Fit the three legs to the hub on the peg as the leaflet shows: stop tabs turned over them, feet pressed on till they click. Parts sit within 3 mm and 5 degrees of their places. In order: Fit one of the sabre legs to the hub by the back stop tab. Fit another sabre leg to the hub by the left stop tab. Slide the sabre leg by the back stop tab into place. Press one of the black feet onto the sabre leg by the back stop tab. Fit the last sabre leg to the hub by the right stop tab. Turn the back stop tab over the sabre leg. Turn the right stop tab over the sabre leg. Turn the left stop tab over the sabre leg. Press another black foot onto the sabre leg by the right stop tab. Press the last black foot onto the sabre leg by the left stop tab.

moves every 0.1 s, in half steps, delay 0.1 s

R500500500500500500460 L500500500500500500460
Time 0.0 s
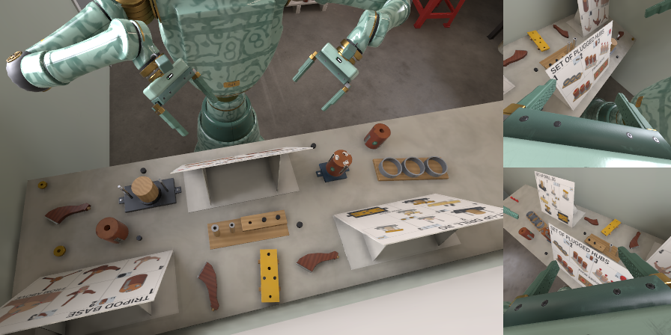C564 R481638357562566458446498416110e378626380 L553650386439568459436488575110e626632465

R494500492500500500460 L508502501502500499460
R484498482500500500460 L520508503503498498460
R468498462500500500480 L540520502508496494480
R452498438 L564532501511494489500
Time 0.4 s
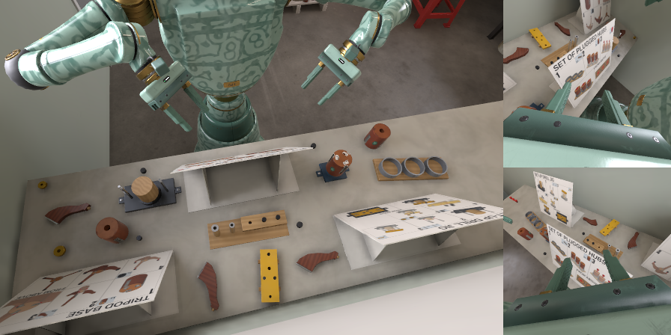C564 R478638354562566459446498416050e377626382 L556652386441570460435487575050e626631467

R441498424 L578540500515494486500
R439500421 L584542501517492487500
R446498430 L587542501517492487500
R458498449 L588542503516492485500
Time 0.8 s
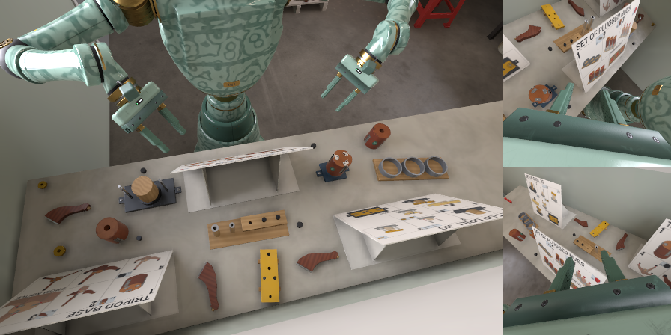C564 R466638338562567459446498416050e370625389 L574660386450579466429485569050e627626471

R474500470 L586542504516492485500
L588544503516492485500
R499498498 L588544503516492485500
L588542503516492485500
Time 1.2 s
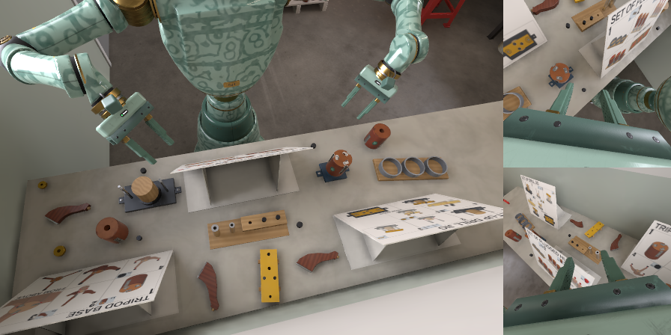C564 R461638332562567459446498416050e368625391 L593670386460588473424485563050e627625472

L588542503518492484500
L585540502516492485500
R500500500 L572534502515494486500
L555526503511496489500
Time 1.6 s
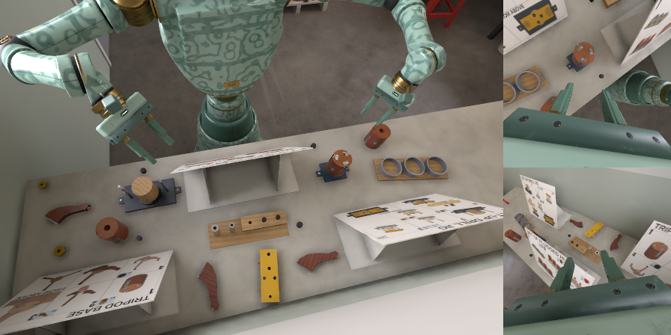C564 R461638332562567459446498416050e369625391 L613679387471594483419485557050e627628469

L533516500507496492500
L513506500
hold
hold
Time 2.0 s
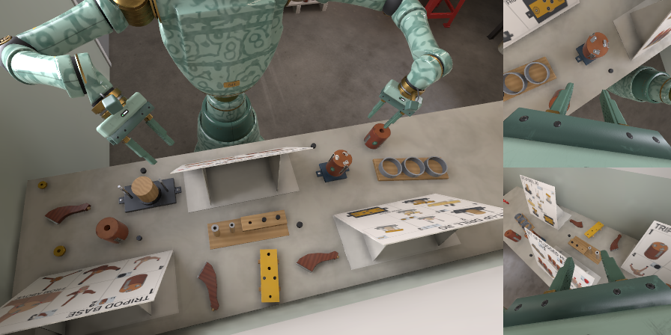C564 R461638332562567459446498416050e369625391 L619682387475596486417486555050e626630467

hold
B500500497
B500501490
B501502480
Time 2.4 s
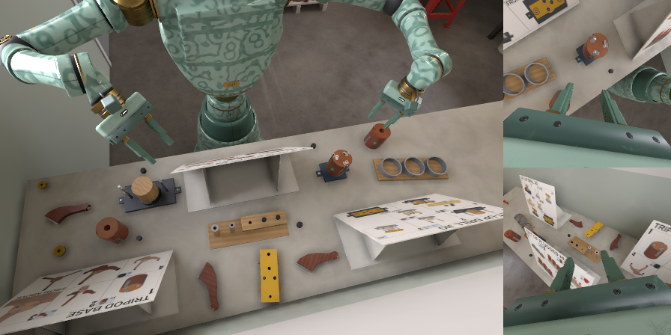C564 R460638332562567458446498416050e368625391 L618682386475596486418487555050e626630466

B502504469
B502505460
B502505451
B503506443
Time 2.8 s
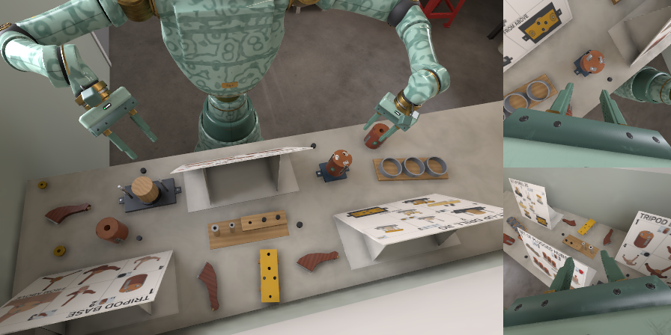C564 R448638335557567452437498422050e364625402 L611682372474596489424487564050e627630453

B503507437
B503507430
B504508426
B504509424
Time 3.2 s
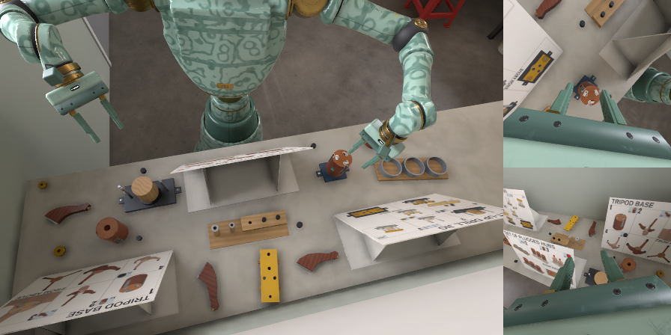C564 R426638345546567441423498437050e357625427 L593682348472596495439487578050e625630426

B504508423
B504508422
B503508424
B503508428
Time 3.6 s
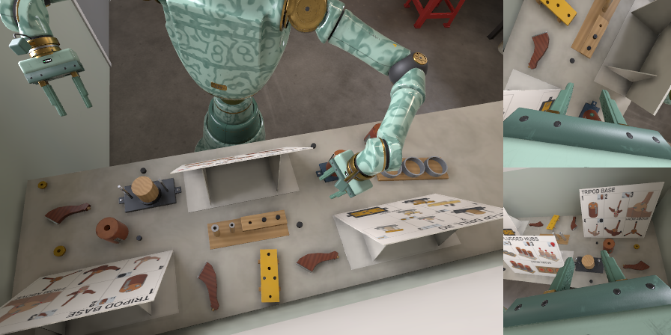C564 R403638362531567432410498457050e355625458 L566682325472596501459487590050e616630393

B504508431
B503507437
B503506444
B503505451
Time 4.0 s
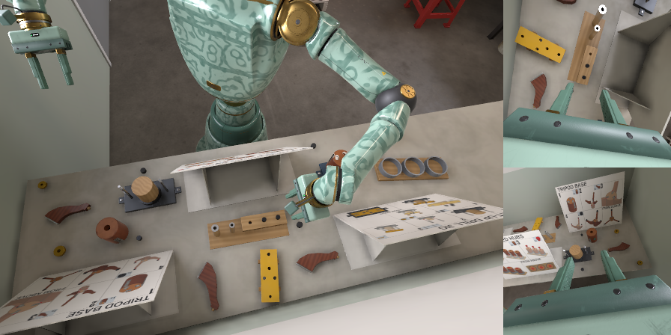C564 R387638381516567427403498476050e360625485 L539682311473596507478487597050e601630366

B502504460
B501503469
B501502479
B500502489
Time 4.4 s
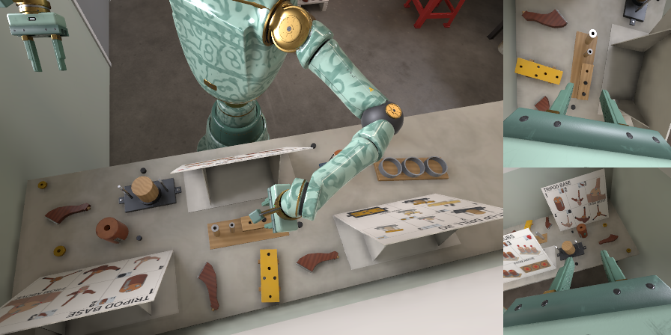C564 R380638392508567426401498488050e366625500 L523682306474596510489487599050e590630352

hold
hold
hold
hold
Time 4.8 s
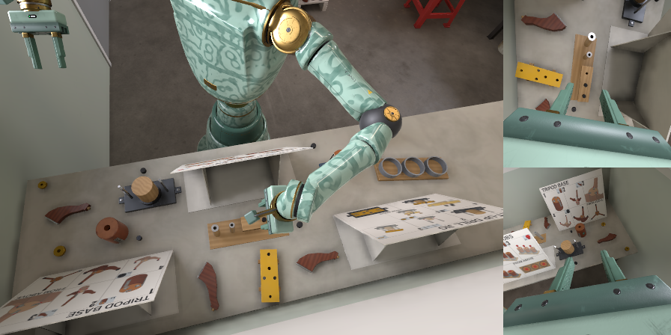C564 R380638394507567426401498489050e367625503 L521682306474596510491487599050e588630350

R500502500 L500502500
R500512500e499520496 L500512500e499510498
R500530500e497542492 L500530500e500522497
R499544498e495552494 L500542500e502530496
